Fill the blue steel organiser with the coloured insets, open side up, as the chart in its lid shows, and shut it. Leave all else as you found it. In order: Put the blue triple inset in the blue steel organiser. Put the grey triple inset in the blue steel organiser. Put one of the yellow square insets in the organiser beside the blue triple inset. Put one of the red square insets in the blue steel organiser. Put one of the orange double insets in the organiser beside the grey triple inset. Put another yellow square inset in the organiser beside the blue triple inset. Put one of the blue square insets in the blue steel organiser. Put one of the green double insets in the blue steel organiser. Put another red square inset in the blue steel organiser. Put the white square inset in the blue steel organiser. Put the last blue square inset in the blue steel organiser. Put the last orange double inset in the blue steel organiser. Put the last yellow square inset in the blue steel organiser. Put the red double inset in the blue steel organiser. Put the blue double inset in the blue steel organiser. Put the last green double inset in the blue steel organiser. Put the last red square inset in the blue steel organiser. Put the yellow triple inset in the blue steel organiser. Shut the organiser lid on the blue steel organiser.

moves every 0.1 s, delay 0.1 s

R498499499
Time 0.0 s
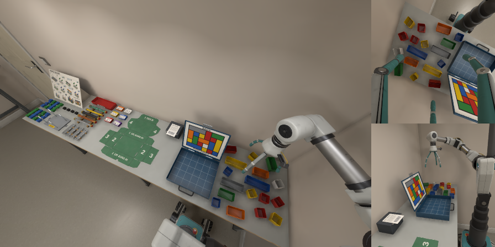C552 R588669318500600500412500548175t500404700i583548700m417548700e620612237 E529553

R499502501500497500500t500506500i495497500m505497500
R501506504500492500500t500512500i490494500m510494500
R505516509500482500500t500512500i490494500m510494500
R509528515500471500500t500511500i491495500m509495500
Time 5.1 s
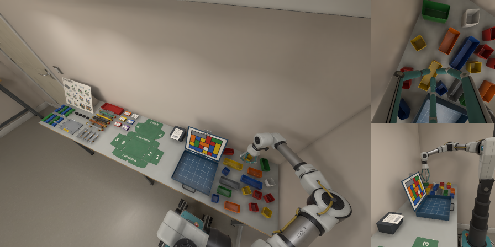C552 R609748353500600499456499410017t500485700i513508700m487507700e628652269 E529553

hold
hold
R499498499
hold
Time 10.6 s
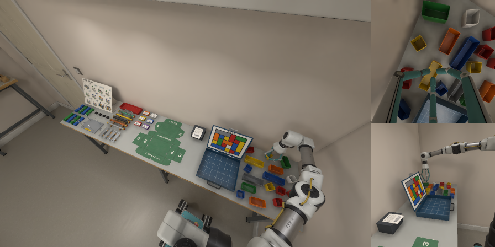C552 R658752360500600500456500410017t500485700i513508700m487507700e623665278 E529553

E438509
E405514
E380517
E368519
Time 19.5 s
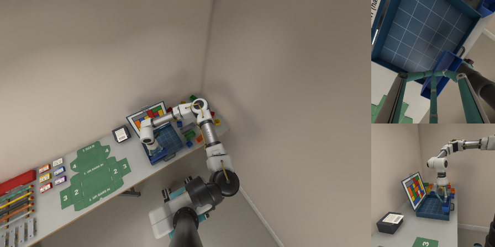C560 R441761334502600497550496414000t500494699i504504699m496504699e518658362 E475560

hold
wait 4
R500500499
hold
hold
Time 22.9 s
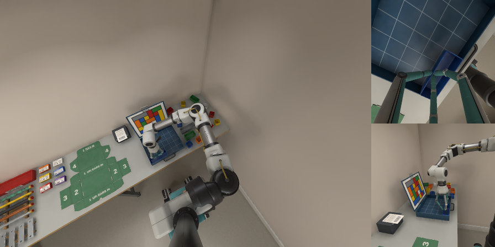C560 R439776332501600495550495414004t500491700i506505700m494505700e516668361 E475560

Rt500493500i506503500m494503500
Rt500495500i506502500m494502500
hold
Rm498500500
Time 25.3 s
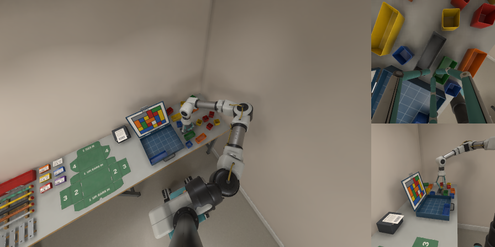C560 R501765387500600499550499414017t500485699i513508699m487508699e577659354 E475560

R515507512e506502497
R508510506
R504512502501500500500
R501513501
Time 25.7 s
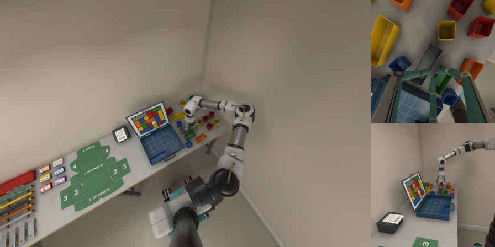C560 R505769391500600499551499414017t500485699i513508699m487508699e578660354 E475560

R500510500
hold
hold
hold
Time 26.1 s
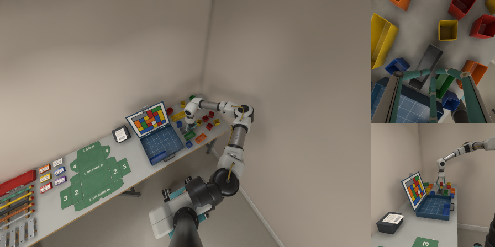C560 R505771391500600500551500414017t500485699i513508699m487508699e577662354 E475560

hold
R500506498
R500512498
R500517499
R499517499
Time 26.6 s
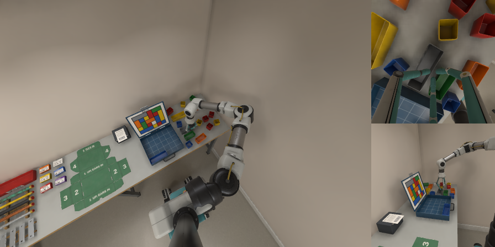C560 R505774391500600500551500414017t500485699i513508699m487508699e577663354 E475560

R499513499
hold
hold
hold
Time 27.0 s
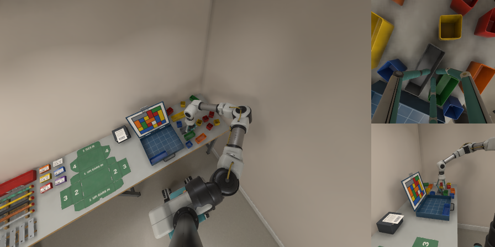C560 R505778391500600500550500414017t500485699i513508699m487508699e576665355 E475560

hold
Rt500502500i498499500m502499500
Rt500504500i496498500m504498500
hold
Rt500504500i496498500m504498500
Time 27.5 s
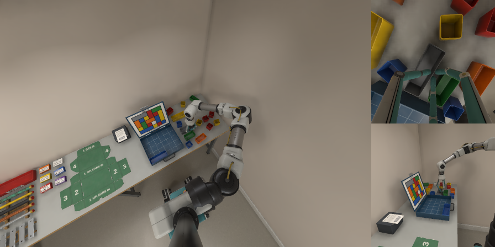C560 R505778391500600500551500414010t500488699i509506699m490506699e576665355 E475560

Rt500504500i496498500m504498500
Rt500504500i496497500m503498500
Rt500499500i496497500m504497500
Ri496497500m499500500
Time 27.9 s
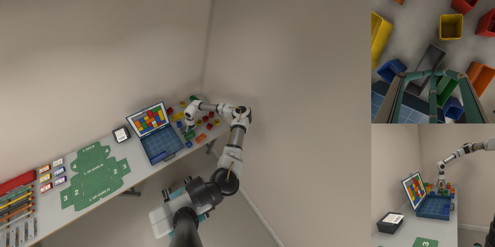C560 R505778391500600500551500414003t500490700i506504700m494504700e576665355 E475560

Rt500504498i497497498m503497498
Rt500512496i489493494m511493494
Rt500517494i483490491m519489491
Rt500517494i481488490m520489491
R500497498t500515494
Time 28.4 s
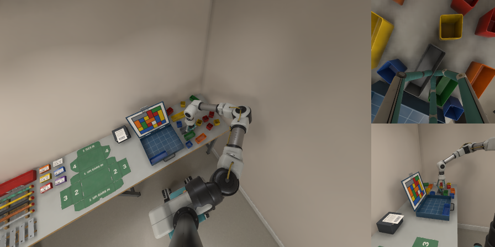C560 R505778391500600500550500414000t500492698i504503699m495503698e576665355 E475560

R500488498
R500475498
R499455499
R496440497
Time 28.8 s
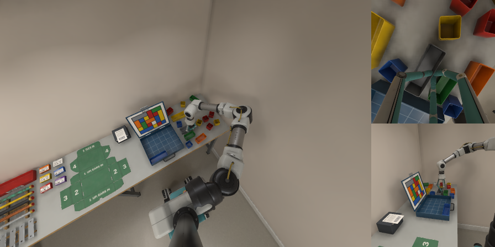C560 R505776391500600500551500414000t500492698i504503699m496503698e577664354 E475560

R476447491501500500500
R453465484e474483511
R433483478
R423493476501500500500
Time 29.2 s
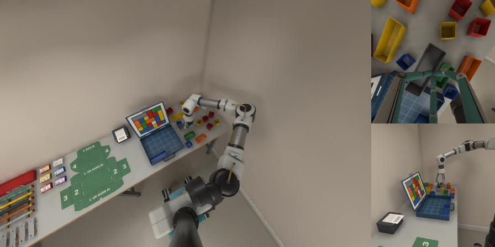C560 R499760389499600501550501414000t500493698i504503699m496503698e576658355 E475560

R419497473
R419498472501500501500
R418499472e434503513
R418499473501500502500e432503509
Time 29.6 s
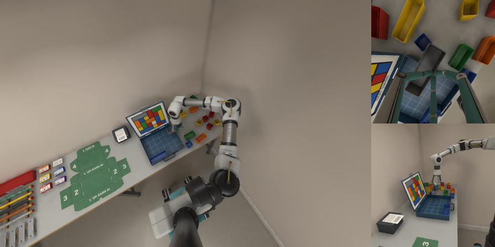C560 R475758382500600501551501414000t500493698i504503699m496503698e557656361 E475560

R418499473e431504505
R419499472e429505500
R420499473501500501500
R424499475502500501500
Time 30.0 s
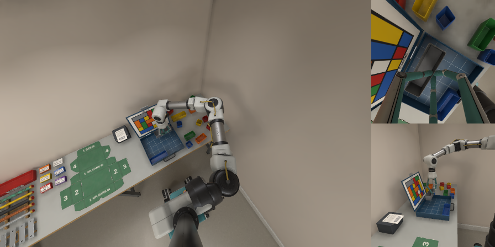C560 R449759374499600502550502414000t500493698i504503699m496503698e534657363 E475560

R435500478
R450501482
R466503488501500502500
R478506493
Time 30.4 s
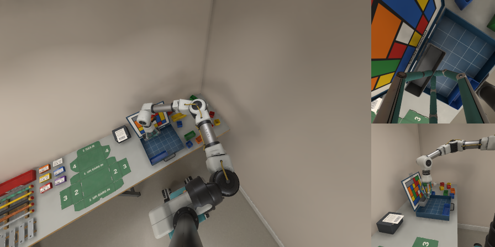C560 R428759367499600503550503414000t500493698i504503699m496503698e514659361 E475560

R488509497
R494510499
R497507500
hold
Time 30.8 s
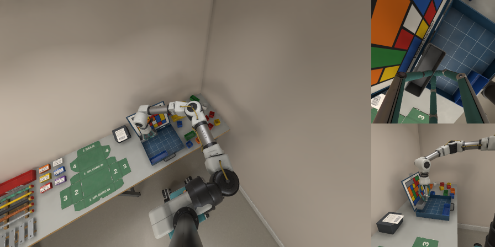C560 R423762366497600503550504414000t500493698i504503699m496503698e510662360 E475560

hold
hold
hold
R500502499
R500506499
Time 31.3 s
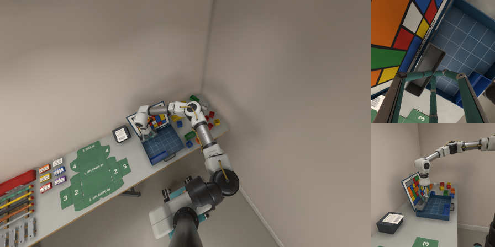C560 R422763366497600504550505414000t500493698i504503699m496503698e509662360 E475560

R500509499
R499511499
R499513498
R499516498
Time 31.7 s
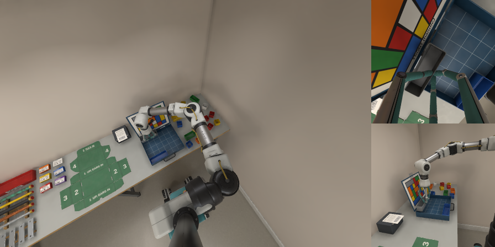C560 R422766366497600504550505414000t500493698i504503699m496503698e509663359 E475560

R499519499
R498521499
R498520500
R497517500
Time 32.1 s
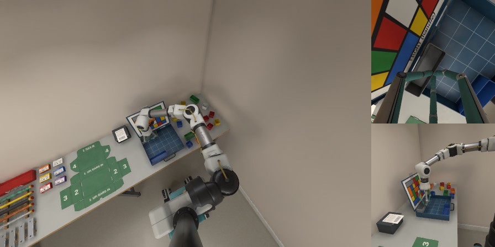C560 R422773366497600503551504414000t500493698i504503699m496503698e507668358 E475560

R497512500
R497508499
hold
R498502499
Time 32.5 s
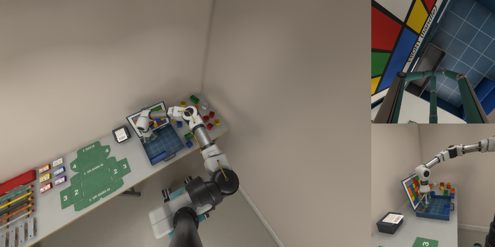C560 R421776367497600503550505414000t500493698i504503699m496503698e506670358 E475560

hold
R499500499t500514495
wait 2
Rt500507498i490494496m509494496
Rt500500499i500500501m500500501
Rt500499500i501500500m499500500
Rt500499500i501500500m499500500
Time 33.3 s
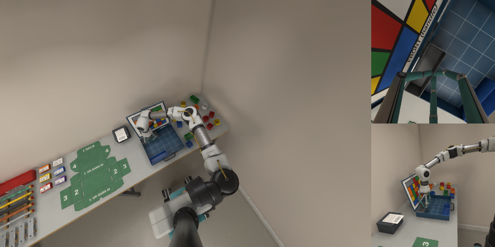C560 R421777367497600504550505414002t500492698i505505700m494505699e506671358 E475560

Rt500498500i502500499m498500499
Rt500497500i502501500m498501500
Rt500494501i507503500m494502500
R500499499t500496501i509503500m493502500
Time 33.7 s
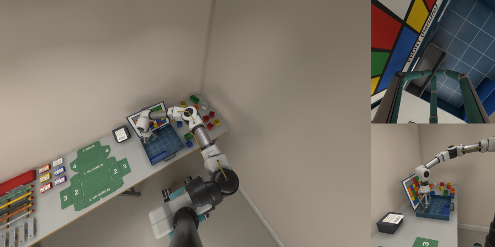C560 R421777367497600504550505414009t500488699i508507699m492506699e506671358 E475560

Ri506502500m495501501
Ri502500500
R500496498t500499500i499499500
R500492497
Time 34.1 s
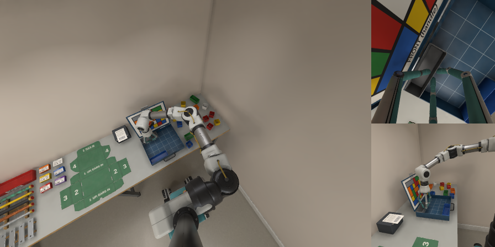C560 R421777367497600504550505414018t500485699i514508699m487508700e506671358 E475560

R500481497
R500468498
R512463503499498500500
R534468511499495500500
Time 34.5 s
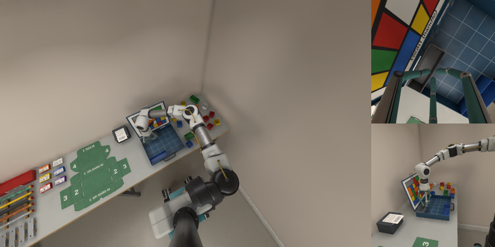C560 R422769367497600504551505414017t500485699i513508699m487508700e508666359 E475560

R556479520499493499500e554483514
R571488525499491499500e566487513
R578494528499489499500e572489509
R580497528499488499500
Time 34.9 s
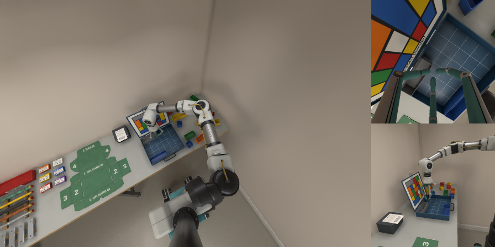C560 R442764374497600503558504419017t500485699i513508699m487508700e528661363 E475560

R581498528499488499500
R581500528499489499500
R581499528499489499500
R580499529500489499500
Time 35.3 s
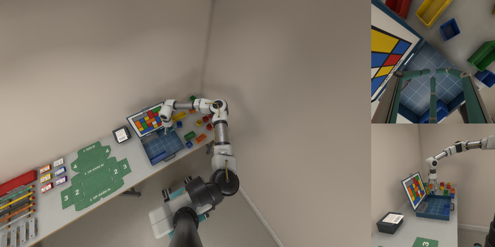C560 R464766382497600501567503426017t500485699i513508699m487508700e545662363 E475560

R580498529500489498500
R581499528500489498500
R581499528500489498500
R581499528499489499500
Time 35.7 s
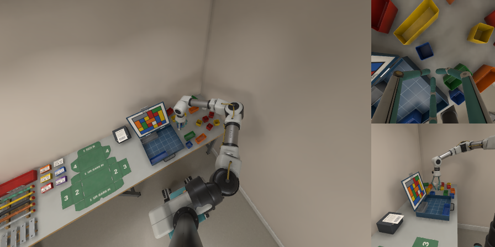C560 R493766393498600501577502436017t500485699i513508699m487508700e570662358 E475560

R581498529499488499500
R581498529500488499500e544500479
R576499527500489499500
R567500523500490499500
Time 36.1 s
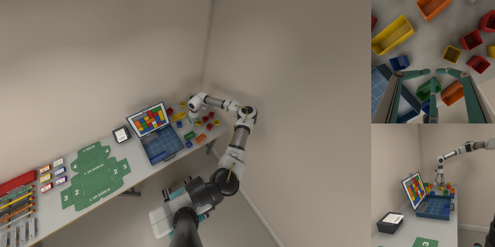C560 R518764403499600500584501446017t500485699i513508699m487508700e584660350 E475560

R553501518500492499500
R537504512
R523508507500497499500
R512511504
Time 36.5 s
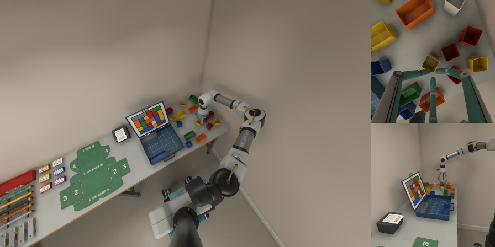C560 R532765408499600499588500452017t500485699i513508699m487508700e590661347 E475560

R506512501
R502513500
R501510499
R500506498
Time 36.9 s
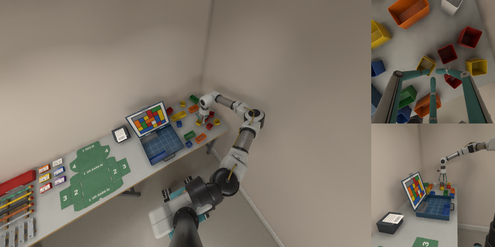C560 R534769409500600499588500453017t500485699i513508699m487508700e589662347 E475560

hold
R499500498
hold
hold
R499505498501499500500
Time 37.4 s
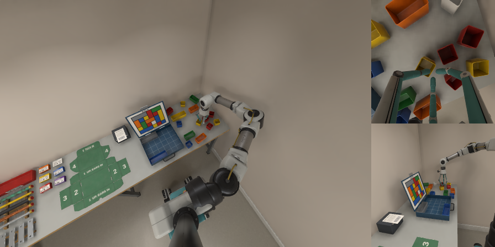C560 R534770409500600499588500453017t500485699i513508699m487508700e589663347 E475560

R499511498
R499517498
R499518498
R499512499
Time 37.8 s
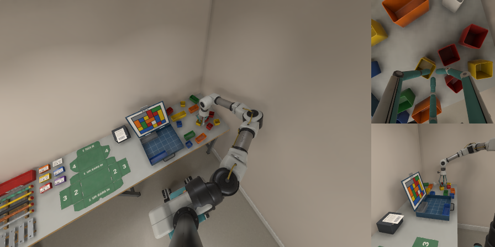C560 R534775408500600500589500454017t500485699i513508699m487508700e588664348 E475560

hold
R500501498
hold
hold
Rt500504500i497498500m505497499
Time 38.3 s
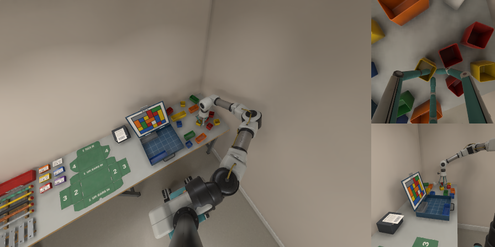C560 R534777408500600500589500454017t500485699i513508699m487508700e588665348 E475560

hold
Rt500504500i497498500m505497500
Rt500504500i497498500m504498500
Rt500504500i497498500m504498500
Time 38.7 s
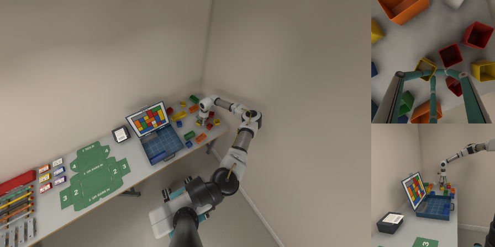C560 R534777408500600500589500454007t500490699i509505699m492504699e588665348 E475560

Rt500504500i497498500m504498500
Rt500499500i496498500m499500500
Rm499500500
Ri496497500
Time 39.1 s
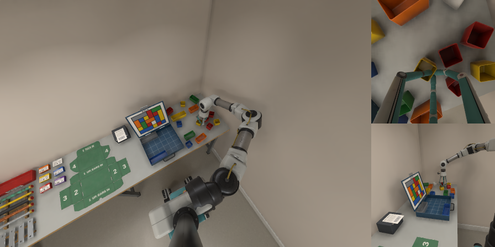C560 R534777408500600500589500454004t500489700i506504700m493504700e588665348 E475560

Rt500503499i497498499m504498499
Rt500510496i490494495m511493495
Rt500516494i483490491m519489491
R499493499t500516494i481488490m520488490
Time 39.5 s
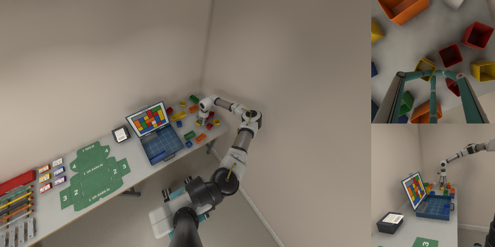C560 R534777408500600500589500454000t500491699i504503699m495503699e588665348 E475560

R499483499
R499465499e506487497
R499445498e510479494
R489442488500495500500
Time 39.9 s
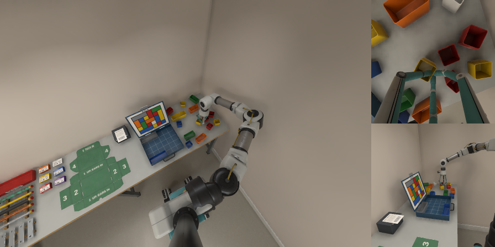C560 R534771408500600500589500454000t500492698i504503699m496503699e589664347 E475560

R473457471500488500500
R456477455500481500500
R445491445500476500500
R440496440500474500500
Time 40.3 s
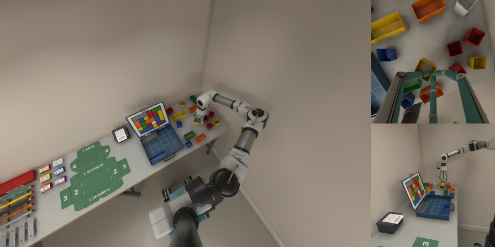C560 R523759398499600501595501469000t500492698i504503699m496503699e591658346 E475560

R438498438500473501500
R438499437500472501500
R438499437500472501500
R438499437500472501500
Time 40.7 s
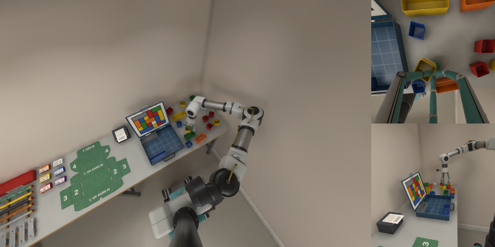C560 R506759381499600501600501495000t500492698i504503699m496503699e586658349 E475560

R438499438499473501500
R439500438499473501500
R439500438499473501500
R444500443499474501500
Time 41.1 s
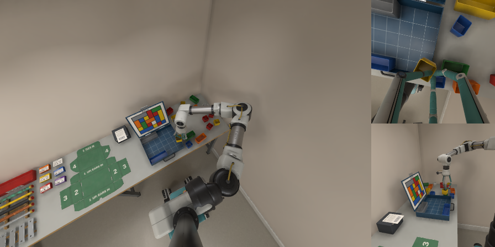C560 R484759359498600500596502529000t500492698i504503699m496503699e569659358 E475560

R452500451499477502500
R464502462499483501500
R476504473499489501500e472491507
R485506484e481490504
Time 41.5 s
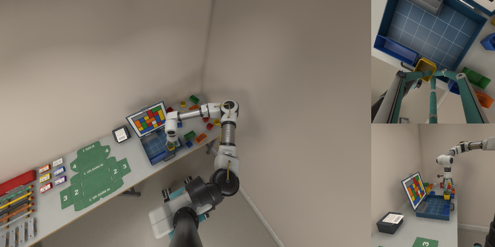C560 R471760346497600498587503549000t500492698i504503699m496503699e556660362 E475560

R492509492
R497509496
hold
hold
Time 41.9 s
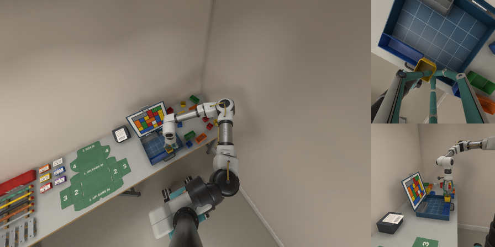C560 R469762344497600498586503551000t500492698i504503699m496503699e553658362 E475560

hold
hold
R499502499
R499504500501501501500
R499507500
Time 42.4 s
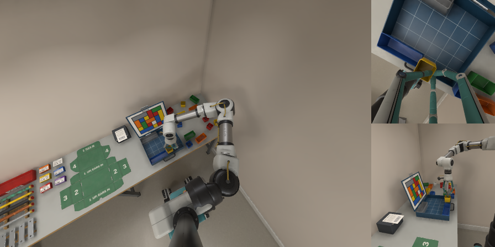C560 R469763344497600498586504551000t500492698i504503699m496503699e553659362 E475560

R499510500
R500513499
R499516499
R499519498
